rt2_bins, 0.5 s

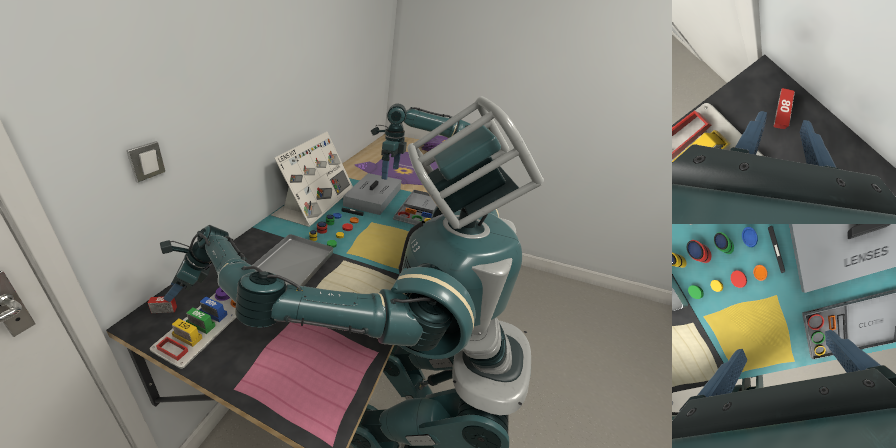R 363 -432 237, 0 0 -100, 0 -100 0, 110. L 699 310 76, 54 35 -76, 54 -84 0, 48. Base. Camera -15 723 716, 40 -76 -51, -88 -48 2

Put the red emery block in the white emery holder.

0 128 128 128 128 128 128 0 151 142 103 128 128 130 144 128 128 128
